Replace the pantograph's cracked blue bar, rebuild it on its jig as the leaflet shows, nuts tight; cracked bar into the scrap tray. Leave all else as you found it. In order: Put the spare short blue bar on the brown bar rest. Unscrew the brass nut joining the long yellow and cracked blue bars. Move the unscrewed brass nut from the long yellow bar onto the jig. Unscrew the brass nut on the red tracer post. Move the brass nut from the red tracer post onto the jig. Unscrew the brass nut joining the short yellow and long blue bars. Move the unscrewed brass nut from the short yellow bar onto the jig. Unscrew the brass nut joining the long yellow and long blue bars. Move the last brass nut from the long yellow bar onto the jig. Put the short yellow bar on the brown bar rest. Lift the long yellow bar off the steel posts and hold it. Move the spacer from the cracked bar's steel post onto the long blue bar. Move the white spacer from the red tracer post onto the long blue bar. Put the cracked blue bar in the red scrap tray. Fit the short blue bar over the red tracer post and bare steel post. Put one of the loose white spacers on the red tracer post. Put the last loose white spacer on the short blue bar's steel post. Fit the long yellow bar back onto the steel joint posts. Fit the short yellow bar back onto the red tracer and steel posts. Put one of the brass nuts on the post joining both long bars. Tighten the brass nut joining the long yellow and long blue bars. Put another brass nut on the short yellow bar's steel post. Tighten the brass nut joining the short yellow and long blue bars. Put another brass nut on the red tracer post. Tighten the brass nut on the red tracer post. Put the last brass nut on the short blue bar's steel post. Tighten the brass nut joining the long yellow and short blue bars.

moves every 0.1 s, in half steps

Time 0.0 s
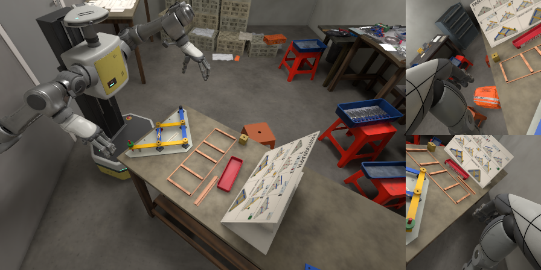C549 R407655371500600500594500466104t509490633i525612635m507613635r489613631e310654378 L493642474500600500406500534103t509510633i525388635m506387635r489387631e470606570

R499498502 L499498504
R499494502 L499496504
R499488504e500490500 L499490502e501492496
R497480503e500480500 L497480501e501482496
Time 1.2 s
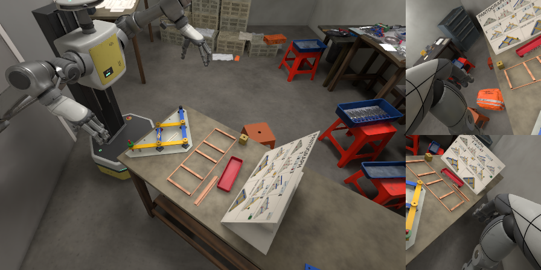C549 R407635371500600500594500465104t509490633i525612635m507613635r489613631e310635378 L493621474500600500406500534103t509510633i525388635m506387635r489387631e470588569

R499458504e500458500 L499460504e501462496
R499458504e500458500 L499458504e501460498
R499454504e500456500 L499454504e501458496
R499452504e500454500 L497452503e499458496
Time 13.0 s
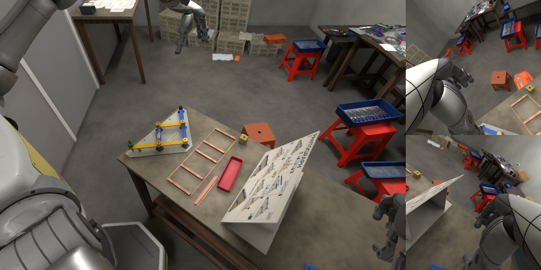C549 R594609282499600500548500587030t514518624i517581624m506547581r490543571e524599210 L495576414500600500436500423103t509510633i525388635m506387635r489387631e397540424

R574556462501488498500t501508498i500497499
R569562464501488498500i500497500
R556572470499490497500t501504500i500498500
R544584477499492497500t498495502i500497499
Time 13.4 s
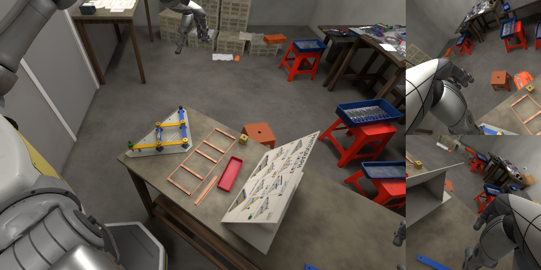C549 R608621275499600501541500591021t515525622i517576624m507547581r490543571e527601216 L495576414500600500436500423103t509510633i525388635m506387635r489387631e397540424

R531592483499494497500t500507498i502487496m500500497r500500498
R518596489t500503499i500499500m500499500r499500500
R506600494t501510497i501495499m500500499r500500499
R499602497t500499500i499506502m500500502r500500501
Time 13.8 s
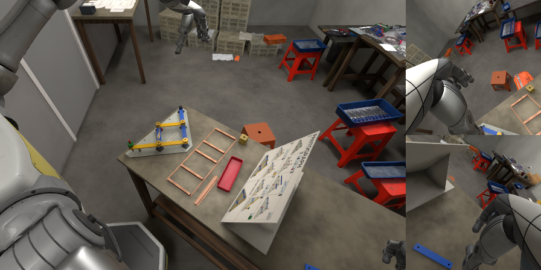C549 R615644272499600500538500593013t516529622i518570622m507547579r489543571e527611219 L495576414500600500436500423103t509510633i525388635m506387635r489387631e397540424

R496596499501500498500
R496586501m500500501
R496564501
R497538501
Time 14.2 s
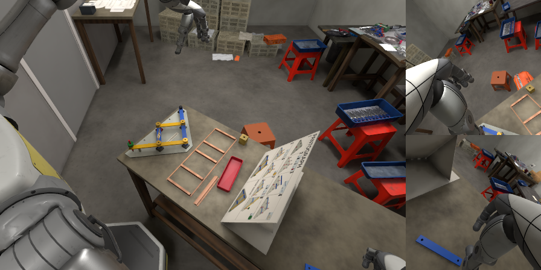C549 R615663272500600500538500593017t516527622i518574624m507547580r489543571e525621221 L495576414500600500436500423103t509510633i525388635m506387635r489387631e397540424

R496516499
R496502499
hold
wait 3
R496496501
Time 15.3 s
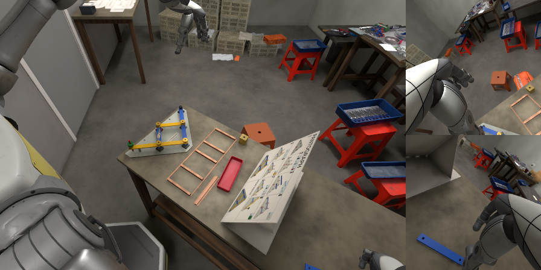C549 R614665272500600500538500593017t516527622i518574624m507547580r489543571e525622220 L495576414500600500436500423103t509510633i525388635m506387635r489387631e397540424

R498510499
R498528499
R498552499
R500570500
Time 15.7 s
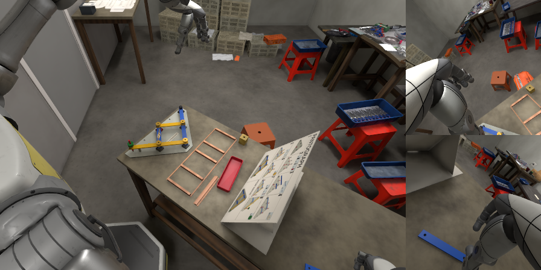C549 R615674271500600500538500593017t516527622i518574624m507547580r489543571e524625222 L495576414500600500436500423103t509510633i525388635m506387635r489387631e397540424

R501578503
R501576503
R497560501
R497536501
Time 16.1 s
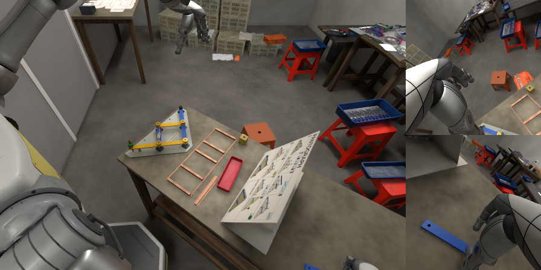C549 R615689272499600500538500593017t516527622i517574624m507547580r489543571e524631227 L495576414500600500436500423103t509510633i525388635m506387635r489387631e397540424

R496516499
hold
hold
hold
R494510506
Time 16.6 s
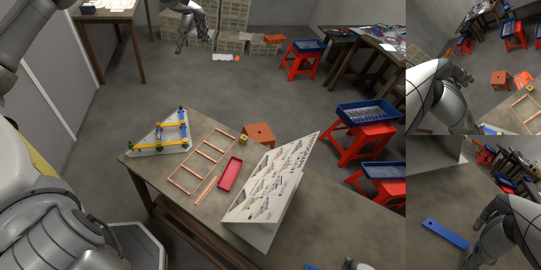C549 R615690272500600500538500593017t516527622i517574624m507547580r489543571e524632228 L495576414500600500436500423103t509510633i525388635m506387635r489387631e397540424

R490524511
R485536514498498499500
R482542515
R485540514e496516513
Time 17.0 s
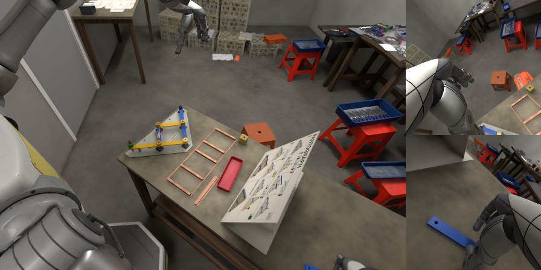C549 R613698275500600499537501593017t516527622i517574624m507547580r489543571e522636230 L495576414500600500436500423103t509510633i525388635m506387635r489387631e397540424

R488536511
R492524506501500498500
R495516503
R496506501
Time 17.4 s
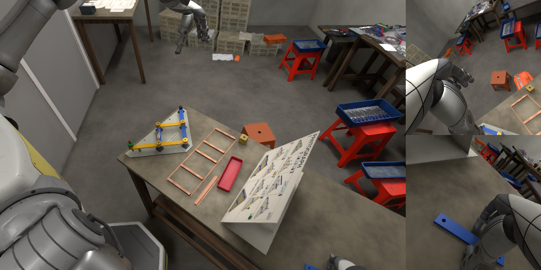C549 R612704276501600500537500593017t516527622i518574623m507547580r489543571e522638231 L495576414500600500436500423103t509510633i525388635m506387635r489387631e397540424

hold
R496502499
hold
Rt500501500i500500501
Rt500504500i500496501
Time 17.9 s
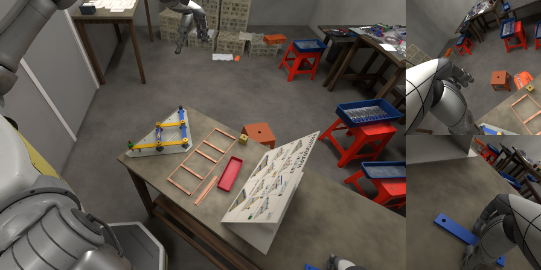C549 R612704276501600500537500593016t516528622i518573623m507547580r489543571e522638231 L495576414500600500436500423103t509510633i525388635m506387635r489387631e397540424

hold
Rt501504501
Rt501504500i501496500
Rt501504500i501496500
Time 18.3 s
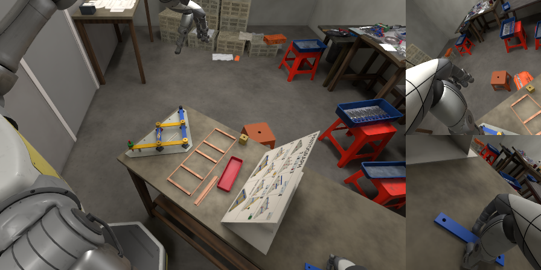C549 R612704277501600500537500593009t517533622i518570623m507547580r489543571e522638231 L495576414500600500436500423103t509510633i525388635m506387635r489387631e397540424

Rt501505500i501496501
Rt501505500i500496501
Rt500501500i499500500
Rt500502499i500497499m500500499r500500499
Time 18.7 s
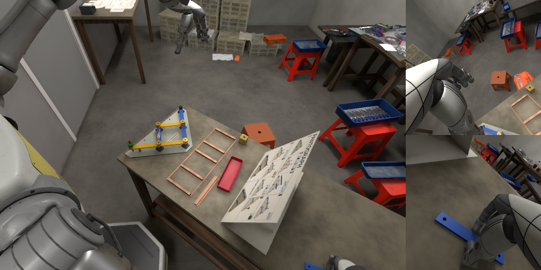C549 R612704277501600500537500593006t517535622i518568623m507547580r489543571e522638231 L495576414500600500436500423103t509510633i525388635m506387635r489387631e397540424

Rt500503498i500496498m500500497r500500497
Rt500504499i501495499m500500496
Rt500504499r500500497
Rt500504499m500500497r500500497
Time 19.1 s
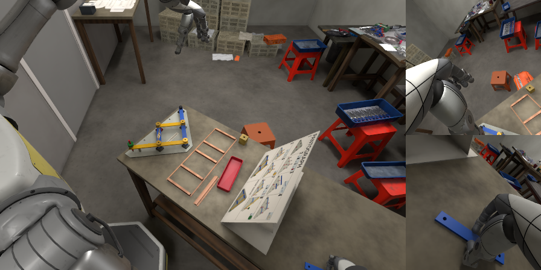C549 R612704277501600500537500593005t517536622i518568623m507547576r490543568e522638231 L495576414500600500436500423103t509510633i525388635m506387635r489387631e397540424

Rt500504499m500500497r500500497
Rt500504499m500500497r500501497
R496496499
R496488499
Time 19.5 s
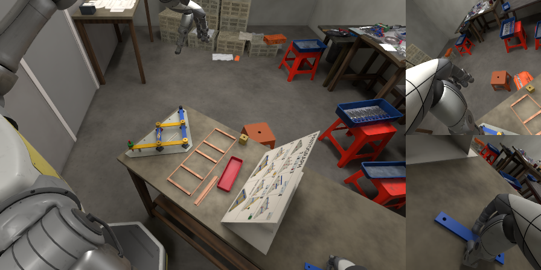C549 R612704276501600500537500593005t517536622i519567623m507547573r489544564e522638231 L495576414500600500436500423103t509510633i525388635m506387635r489387631e397540424

R496478499
R496472499t500505499i500496499m500501499r500501499
R496468499t500506499i501494498m500501498
R497470501t500506498i501493497m500501498r500501498
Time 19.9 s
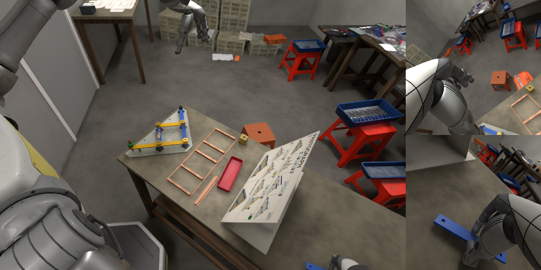C549 R612698276501600499537500593005t517536623i518567624m507548572r489545563e521637229 L495576414500600500436500423103t509510633i525388635m506387635r489387631e397540424

R498480499t500507498i501492497m500501497
Rt500508497r499501498
Rt500508498m500500498
Rt500508498r500501498
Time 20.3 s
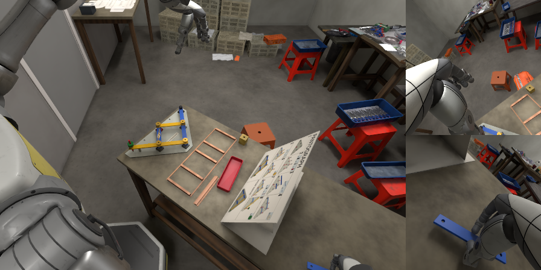C549 R612697276501600500537500593005t517536623i518567624m507548569r489546561e522636228 L495576414500600500436500423103t509510633i525388635m506387635r489387631e397540424

R496494501t500507498m500500499
R496480501t500507497
R498462499t500507497
R498436499t500507497
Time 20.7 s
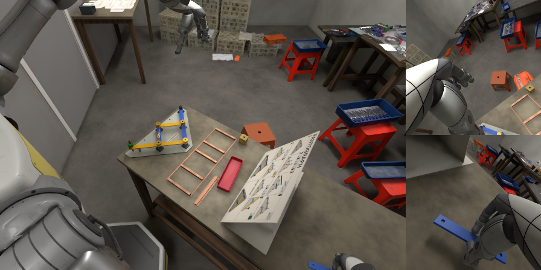C549 R612692276501600500537500593005t517536623i518567624m507549568r489547560e522635227 L495576414500600500436500423103t509510633i525388635m506387635r489387631e397540424

R498410499t500507497
R496396499t500507497
R496390499t500508498
R497388501t500508498
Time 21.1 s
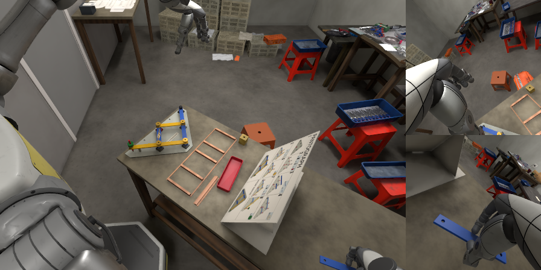C549 R612670276501600499537500593005t517536623i518567624m507549568r489547560e523626221 L495576414500600500436500423103t509510633i525388635m506387635r489387631e397540424

R497386501t500507498
R498388499t500507497
R498388499t500507497
R496388499t500507497
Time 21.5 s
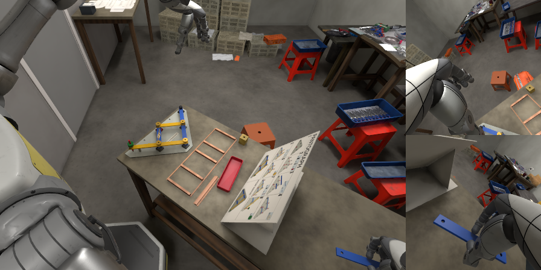C549 R612647276501600500537500593005t517536623i518567624m507549568r489547560e526615219 L495576414500600500436500423103t509510633i525388635m506387635r489387631e397540424

R493388502t500507497
R487392514t500507498e517444506
R475398530502502501500t500507498e512448502
R460420550502504501500t500507498e508468503
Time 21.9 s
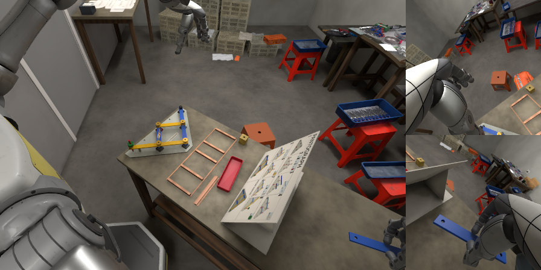C549 R609625281501600500538500592005t517536623i518567624m507549568r489547560e528603218 L495576414500600500436500423103t509510633i525388635m506387635r489387631e397540424

R447442569502506501500t499508497
R440470579504506501500t499508497
R433492585506506502500t499508497
R433506587504506501500t499508497
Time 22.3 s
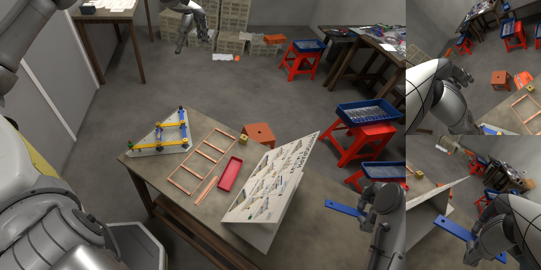C549 R596620298500600502542498591005t517536623i518567624m507549568r489547560e528603218 L495576414500600500436500423103t509510633i525388635m506387635r489387631e397540424

R433508587504506501500t499508497
R433508587506506502500t499507497
R432508589506506502500t499507497
R433508587504506501500t499507497
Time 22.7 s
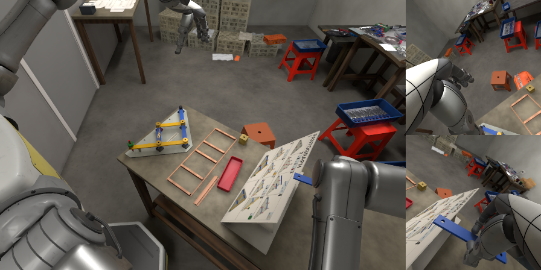C549 R583622318500600504547497588005t517536622i518567624m507549568r489547560e530605222 L495576414500600500436500423103t509510633i525388635m506387635r489387631e397540424

R433508587504506501500t499508498
R433508587504506501500t499508498
R433508587504506501500t499508498
R433508587504506499500t499507497i502492496
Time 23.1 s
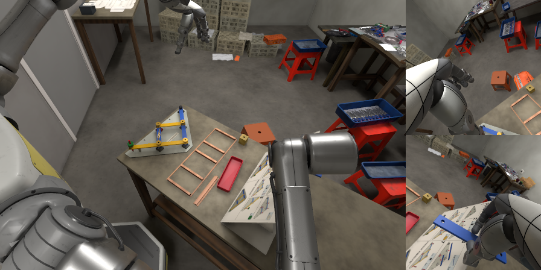C549 R569624337499600506551496586005t517536623i518567624m507549568r489547560e535609232 L495576414500600500436500423103t509510633i525388635m506387635r489387631e397540424

R433508587504506499500t499507497
R433508587506506502500t499507497e516540584
R433508587504506501500t499508498
R435508588504506499500t499508498
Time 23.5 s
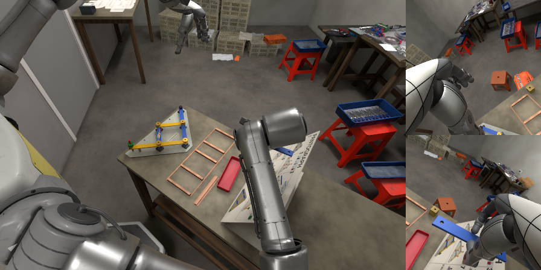C549 R555626356499600508555494583005t517536623i519566623m507549568r489547560e538616248 L495576414500600500436500423103t509510633i525388635m506387635r489387631e397540424

R435508588504506499500t499508498
R433508587504506501500t499508497
R433508585504506501500t499508497
R433508587504506501500t499508497
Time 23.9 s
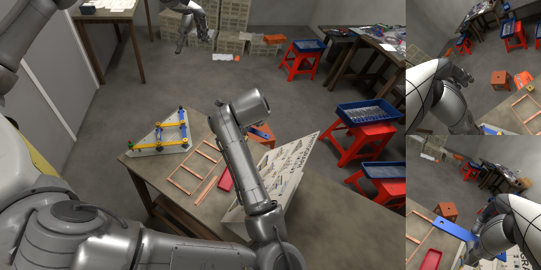C549 R542629375499599511559492580005t517536623i519566623m507549568r489547560e539622268 L495576414500600500436500423103t509510633i525388635m506387635r489387631e397540424

R433508587504506499500t499508497
R436506584504506499500t499508497
R441506575502506501500t499508497
R454504556502504501500t499508497
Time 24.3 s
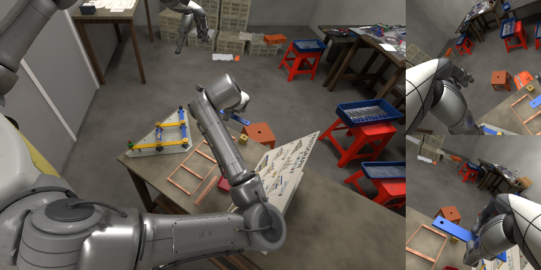C549 R530630391499599512562491578005t517536623i519567623m507549568r489547560e536625289 L495576414500600500436500423103t509510633i525388635m506387635r489387631e397540424

R469502536t499508497
R484500516t499508497
Rt499508497
Rt499508497
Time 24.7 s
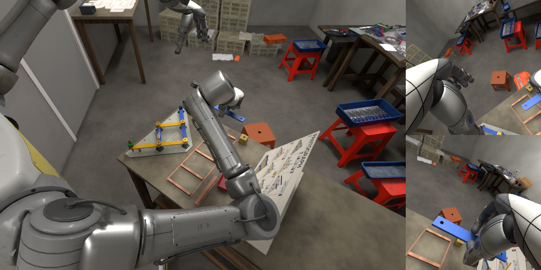C549 R527631396499599513563491577005t517536623i519567623m507549568r489547560e534626295 L495576414500600500436500423103t509510633i525388635m506387635r489387631e397540424

Rt499508497
Rt499508497
Rt499508497
Rt499508497
R498500499t499508497
Rt499508497
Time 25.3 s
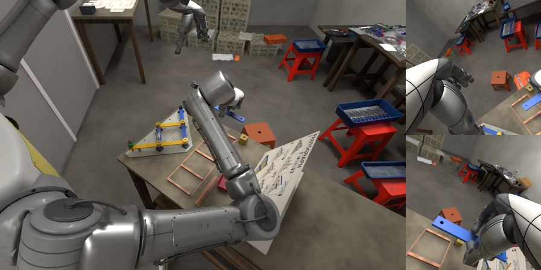C549 R527631396499599513563491577005t517536623i519567623m507549568r489547560e534626295 L495576414500600500436500423103t509510633i525388635m506387635r489387631e397540424

Rt499508497
Rt499508497
Rt499508497
Rt499508497 B500502498
Rt499508497 B499508493
Rt499508497 B497516486
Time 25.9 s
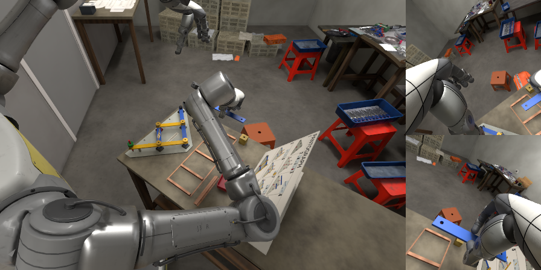C549 R527631395499599513564491577005t517536623i519567623m507549568r489547560e533626294 L495576414500600500435500424103t509510633i525388635m506387635r489387631e397540424

Rt499508497 B495525479
Rt499508497 B494534472
Rt499508497 B493542465
Rt499508497 B492548459
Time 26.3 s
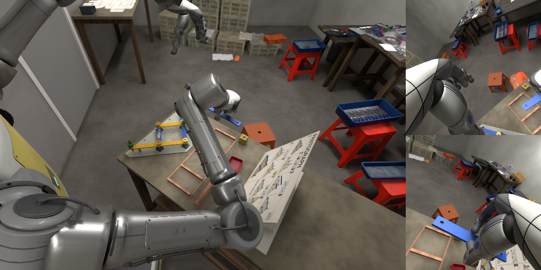C549 R522631391500599513570490571005t517536623i519567623m507549568r489547560e521626290 L492576412500600500429500429103t509510633i525388635m506387635r489387631e395540431

Rt499508497 B491554453
Rt499508497 B491559449
Rt500508497i501493497 B491564446
Rt500508497 B490567443
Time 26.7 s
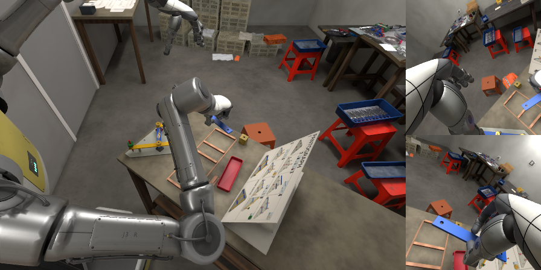C549 R515631384502599513579491560005t517536623i519567623m507549568r489547560e497626284 L488576409500600500420500441103t509510633i525388635m506387635r489387631e395540442

Rt500508497 B490569441
Rt499508497 B490570441
R498498499t500508497 B490570441
Rt500508497 B490568442
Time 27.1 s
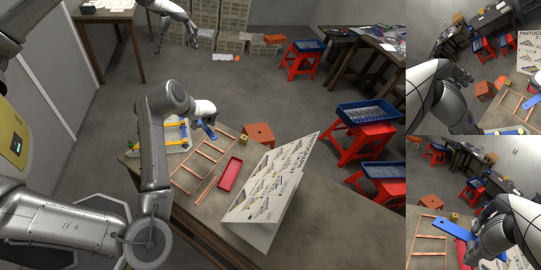C549 R505631378504599513588490547005t517536623i519567624m507549568r489547560e469626282 L482576407500600500411500454103t509510633i525388635m506387635r489387631e396540455

Rt500508497 B490565444
Rt500508497 B491562447
Rt500508497 B492557451
Rt500508497 B492552456
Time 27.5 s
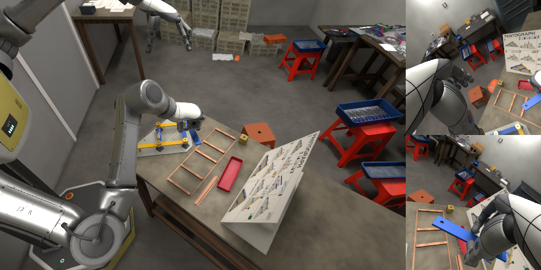C549 R493631373506599512595490530005t517536623i519567624m507549568r489547560e444626284 L476576406500600500404500471103t509510633i525388635m506387635r489387631e400540467

Rt500508497 B492545462
Rt500508497 B494537468
Rt500508498 B495529474
Rt500508498 B496521481
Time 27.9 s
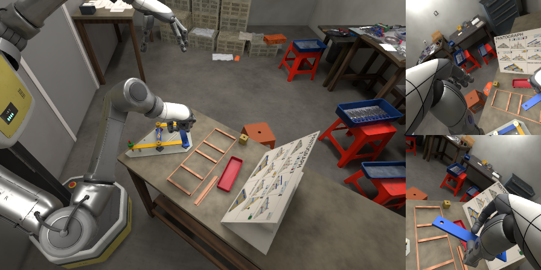C549 R486631371507599511597490521005t517536623i519567624m507549568r489547560e428626288 L472576406500600500402500480103t509510633i525388635m506387635r489387631e403540474

Rt500508497 B497513489
Rt500508497 B499506496
Rt500508497 B501506495
Rt500508497 B503512490
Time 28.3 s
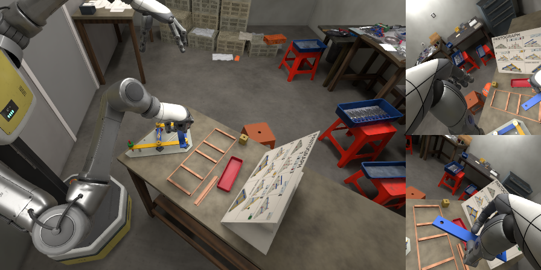C549 R484631371508599511598490518005t517536623i519567624m507549568r489547560e425626289 L472576405500600500402500483103t509510633i525388635m506387635r489387631e404540476

Rt500508497 B504520482
Rt500508497 B506528476
Rt500508497 B507536469
Rt500508497 B509543464
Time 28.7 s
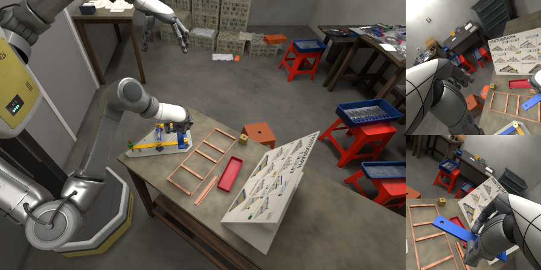C549 R484631370508599510599491511005t517536623i519567624m507549568r489547560e419626293 L474576406500600500401500490103t509510633i525388635m506387635r489387631e410540481

Rt500508497 B510549458
Rt500508497 B512554453
Rt500508497 B513558449
Rt500507497 B515562446
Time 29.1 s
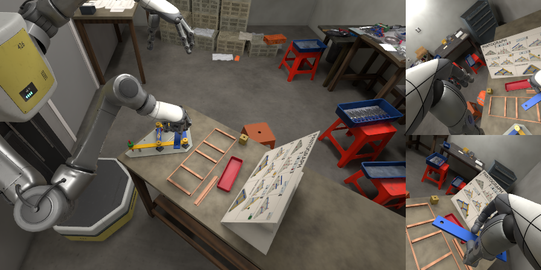C549 R483631370510599509600491498005t517536623i519567624m507549568r489547560e407626302 L477576407500600500400500503103t509510633i525388635m506387635r489387631e425540490

Rt500507498 B515566443
Rt500508498 B516569441
Rt500508498 B516570439
Rt500508497 B517570439
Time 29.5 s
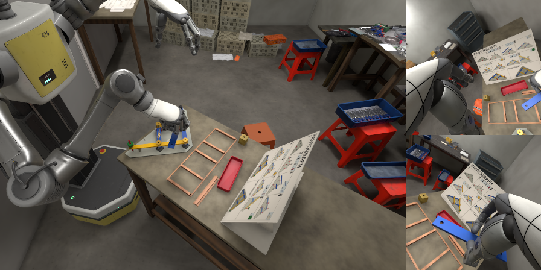C549 R481631371511599507598490480005t517536623i519567624m507549568r489547560e395626317 L482576408500600500402500521103t509510633i525388635m506387635r489387631e445540498

Rt500508497 B516570439
Rt500508497 B516568441
Rt500507497 B515566443
Rt500507497 B514563446
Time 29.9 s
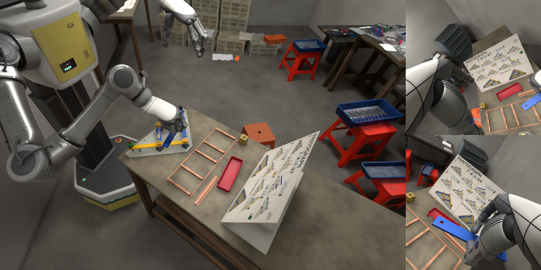C549 R480631371512599505593491463005t517536623i519567624m507549568r489547560e385626333 L487576407500600500407500538103t509510633i525388635m506387635r489387631e467540503

Rt500507497 B513559449
Rt500508497 B512554453
Rt500508498 B511549458
Rt500508498 B509542463
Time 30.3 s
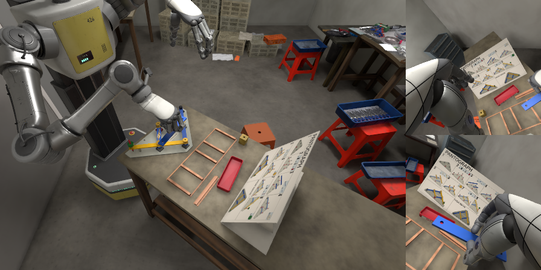C549 R478631372513599503586491451005t517536623i519567624m507549568r489547560e380626348 L491576406500600500414500551103t509510633i525388635m506387635r489387631e485540504

Rt500508498 B508535469
Rt500508497 B506528476
Rt500508497 B504522482
Rt500508497 B502514488
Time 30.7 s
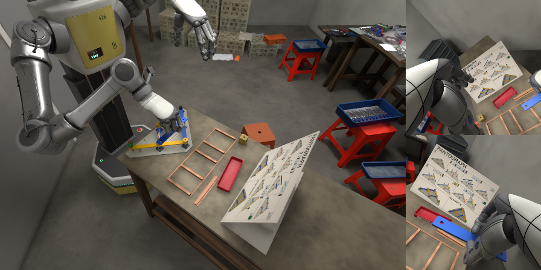C549 R478631372513599502582491444005t517536623i519567624m507549568r489547560e377626356 L493576406500600500418500557103t509510633i525388635m506387635r489387631e494540503

Rt500507497
Rt500507497
Rt500508497
Rt500508497
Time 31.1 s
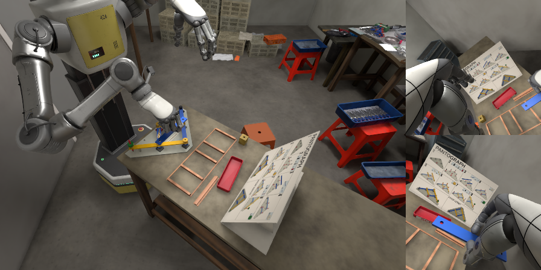C549 R477631372513599502582491443005t517536623i519567624m507549568r489547560e377626357 L493576405500600500418500558103t509510633i525388635m506387635r489387631e495540503

Rt500508498
Rt500508498
Rt500508497
Rt500508497
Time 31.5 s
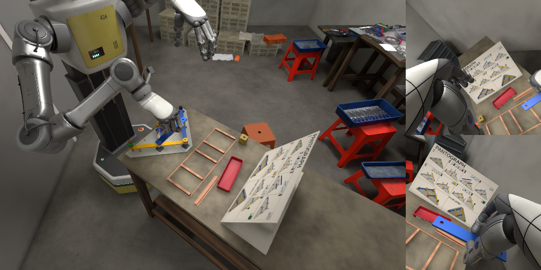C549 R478631372513599502582491443005t517536623i519567624m507549568r489547560e377626357 L493576405500600500418500558103t509510633i525388635m506387635r489387631e495540503

Rt500508497
Rt500507497
R499500502t500507497
R499512502t500507497
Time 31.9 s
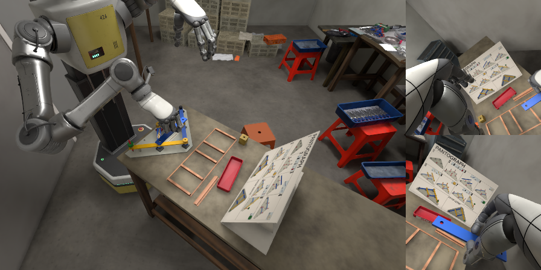C549 R478631372513599502582491443005t517536623i519567624m507549568r489547560e377626357 L493576405500600500418500558103t509510633i525388635m506387635r489387631e495540503

R499530502t500508498
R503556499502502501500t500508498
R503576497t500508498
R503592497503504499500t500508497
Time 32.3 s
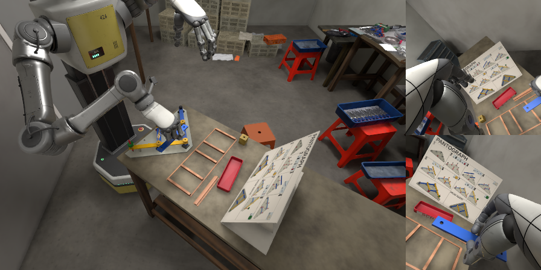C549 R478643371512599503581492443005t517536623i519567624m507549568r489547560e374633359 L493576405500600500418500558103t509510633i525388635m506387635r489387631e495540503

R503600497503504499500t500508497
R503602497502504501500t500508497
R503602497t500507497e482542523
R503602497502502501500t500507497e482540523
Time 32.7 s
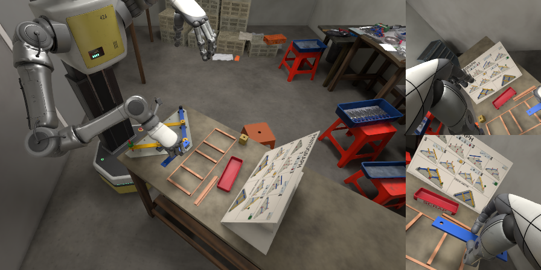C549 R479665370512599504580493440005t517536623i519567624m507549568r489547560e369643364 L493576405500600500418500558103t509510633i525388635m506387635r489387631e495540503

R503600497503504499500t500508497e485540527
R503600499e488542530
R502600501e490540530
R500592500e492534529
